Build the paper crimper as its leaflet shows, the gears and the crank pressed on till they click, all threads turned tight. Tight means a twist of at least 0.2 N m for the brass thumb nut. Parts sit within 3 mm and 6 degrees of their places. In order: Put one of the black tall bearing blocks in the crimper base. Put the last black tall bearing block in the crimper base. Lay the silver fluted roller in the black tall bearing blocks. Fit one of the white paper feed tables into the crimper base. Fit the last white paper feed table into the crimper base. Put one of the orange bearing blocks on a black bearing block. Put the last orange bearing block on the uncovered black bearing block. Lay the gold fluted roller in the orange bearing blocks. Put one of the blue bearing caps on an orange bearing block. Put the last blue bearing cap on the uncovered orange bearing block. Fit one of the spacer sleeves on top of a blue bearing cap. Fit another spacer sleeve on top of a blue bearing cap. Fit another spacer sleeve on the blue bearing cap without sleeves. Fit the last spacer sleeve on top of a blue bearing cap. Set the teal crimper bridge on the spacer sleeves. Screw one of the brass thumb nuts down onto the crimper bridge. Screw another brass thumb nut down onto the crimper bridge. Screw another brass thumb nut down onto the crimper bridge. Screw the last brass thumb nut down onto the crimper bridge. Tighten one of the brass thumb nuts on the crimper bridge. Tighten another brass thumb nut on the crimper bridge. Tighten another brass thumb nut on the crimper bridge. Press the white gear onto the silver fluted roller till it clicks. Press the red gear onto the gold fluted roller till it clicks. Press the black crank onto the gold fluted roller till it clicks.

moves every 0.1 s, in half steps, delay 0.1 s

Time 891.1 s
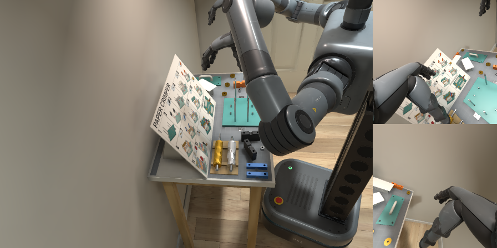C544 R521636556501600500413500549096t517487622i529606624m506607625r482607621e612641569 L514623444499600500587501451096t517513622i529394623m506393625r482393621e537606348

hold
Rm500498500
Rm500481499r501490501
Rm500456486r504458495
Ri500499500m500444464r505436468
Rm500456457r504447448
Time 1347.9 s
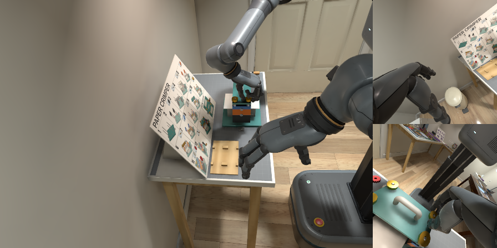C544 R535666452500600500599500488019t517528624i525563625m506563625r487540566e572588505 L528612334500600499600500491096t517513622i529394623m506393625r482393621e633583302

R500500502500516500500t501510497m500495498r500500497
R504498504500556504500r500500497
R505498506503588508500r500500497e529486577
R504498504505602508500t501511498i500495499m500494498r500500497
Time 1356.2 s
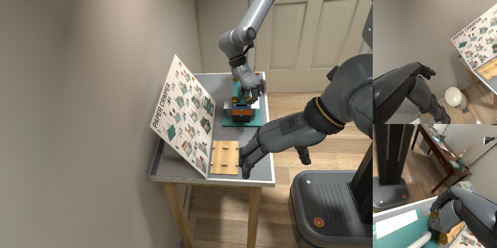C544 R536666452499600507529507405016t517529624i525561625m506563625r487540559e584581530 L528612333500600499600500491096t517513622i529394623m506393625r482393621e633583302

R496500502488582501500
R496500502494560503500e515448512
R494502503498548502500m500492497r500501499
R496500500500544500500e509482507
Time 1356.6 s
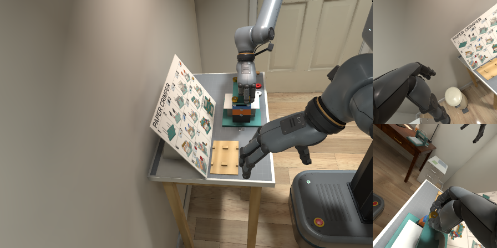C544 R536666452500600501474501404016t516529623i525561625m506564625r487541557e588571534 L528611334500600499600500491096t517513622i529394623m506393625r482393621e633583302

R498500500500546500500e523530528
R496500500500554502500e534578538
R494500503498562502500t502512497i500496498r500501500
R494500505500566502500t503514496i500495498
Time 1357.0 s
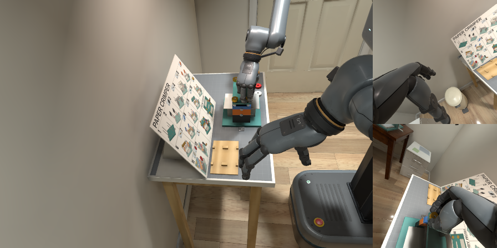C544 R536666451501600501446501416016t515529623i525559624m506563625r486542556e592578539 L528612333500600500600500491096t517513622i529394623m506393625r482393621e633583302

R494500505500580502500
R494500505500598502500t504513497e501570488
R494500505500606502500m500490496
R495500507500606500500
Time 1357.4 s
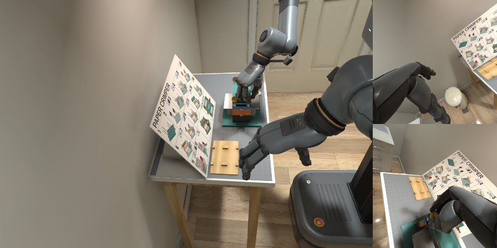C544 R536666451501600500408500461015t515530623i525559624m506565625r486543556e596594541 L528612333500600500600500491096t517513622i529394623m506393625r482393621e633583302

R495500511502606500500e461554438 L498500504
R497502508504600500500e458546432
R501502508504564500500
Ri500497499
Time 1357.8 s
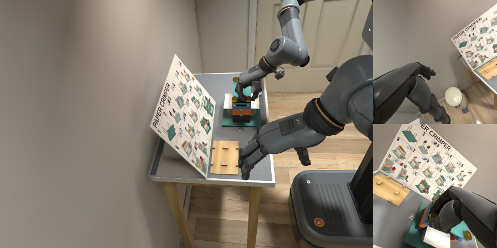C544 R535666451500600499406500535015t517529624i525558624m506563625r486543556e589606529 L528612333500600500600500491096t517513622i529394623m506393625r482393621e633583302

hold
hold
Rt501510498i500498500m500493498
R503506506t500503499i500499500m500498499 L502498500
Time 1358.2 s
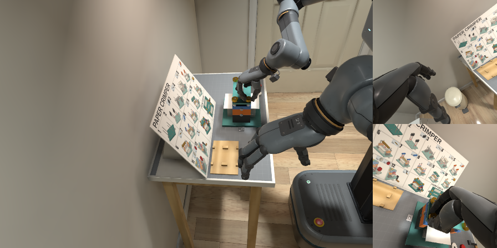C544 R535666451499600499410500544014t517530624i524558624m506563625r486543556e588608526 L528612333500600499600500491096t517513622i529394623m506393625r482393621e633583302

Rt500499500i500501500m500501500
Rt500499500m500502500
Rt500499500i500502500m500502500 L500498504
Rt500498500i500503500m500503500
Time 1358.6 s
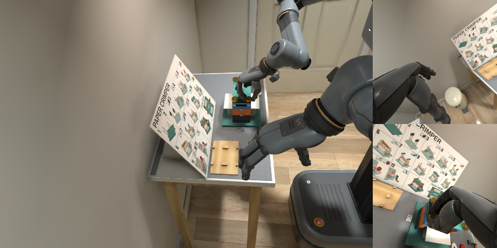C544 R535666451499600499410499544018t517527624i525559624m506565625r486543556e588608526 L528612333500600500600500491096t517513622i529394623m506393625r482393621e633583302

Rt500495500i501508501m500505500r500499502
Rt500493500i501512501m500506500r500499505
Rt500494499i501513500r500499505
Rt500498500i501506500r500499505
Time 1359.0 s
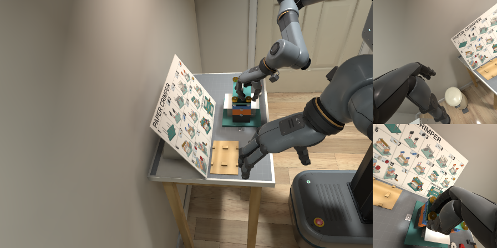C544 R535666452500600500410500545028t517523624i525566625m506569625r487542558e588608527 L528612334500600499600500491096t517513622i529394623m506393625r482393621e633583302

Rt500501500i500501500r500499505
Rt500502500r500499504
R502500498500494500500r500499503
R502500498500466502500r500499502
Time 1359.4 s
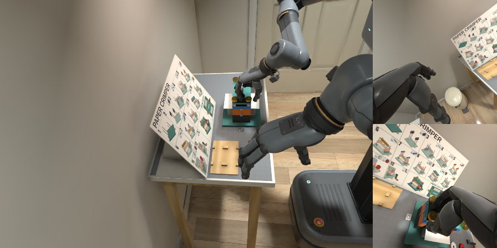C544 R535666452500600500410500544034t517521624i526572625m506572625r487541565e588608527 L528612333500600499600500491096t517513622i529394623m506393625r482393621e633583302

R502498498500434504500
R502498500500418502500e530452555
R502500502500416500500
R502498502500416500500
